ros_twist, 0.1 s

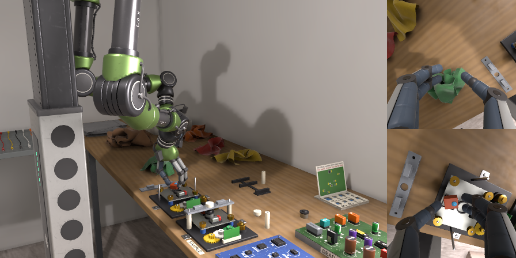R 251 -32 854, 22 -4 -97, 45 -88 14, 38, tips 0 -28 146, 12 27 147, -12 27 147. L 360 172 947, 27 -5 -96, -69 -70 -16, 34, tips 0 26 145, 12 -25 146, -12 -25 147. Base. Camera -282 -1184 1330, 46 86 -22, 88 -47 -2

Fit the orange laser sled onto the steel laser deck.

right_twist: {linear: {x: 0.001, y: 0.000, z: -0.004}, angular: {x: 0.00, y: 0.00, z: 0.00}}
right_gripper: {position: 0.027}
right_thumb: {thumb_x: 0.000, thumb_y: 0.009, thumb_z: 0.000}
right_index: {index_x: 0.000, index_y: 0.000, index_z: 0.000}
right_middle: {middle_x: 0.000, middle_y: 0.000, middle_z: 0.000}
left_twist: {linear: {x: 0.000, y: 0.000, z: 0.000}, angular: {x: 0.00, y: 0.00, z: 0.00}}
left_gripper: {position: 0.034}
left_thumb: {thumb_x: 0.000, thumb_y: 0.000, thumb_z: 0.000}
left_index: {index_x: 0.000, index_y: 0.000, index_z: 0.000}
left_middle: {middle_x: 0.000, middle_y: 0.000, middle_z: 0.000}
cmd_vel: {linear: {x: 0.000, y: 0.000}, angular: {z: 0.00}}
